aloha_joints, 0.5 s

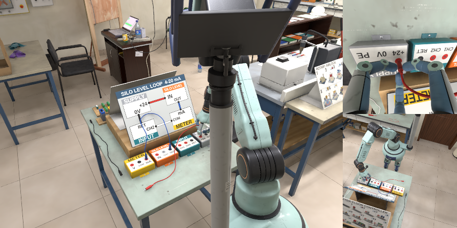R joints 22 38 99 22 38 -99, 486 -159 75, 8 16 -98, 50 85 18, 15, tips 0 -15 132, 14 7 132, -14 7 132. Torso joints 290. Base. Camera -372 534 907, 73 -42 -54, -52 -86 -2
[0.392, 0.665, 1.729, 0.384, 0.656, -1.735, 0.10, 0.000, -0.015, 0.132, 0.014, 0.007, 0.132, -0.014, 0.007, 0.132, 0.290, 0.000, 0.000, 0.000]

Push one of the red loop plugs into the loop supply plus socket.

[0.339, 0.646, 1.715, 0.180, 0.665, -1.516, 0.00, 0.000, -0.005, 0.133, 0.005, 0.003, 0.133, -0.006, 0.003, 0.133, 0.290, 0.000, 0.000, 0.000]
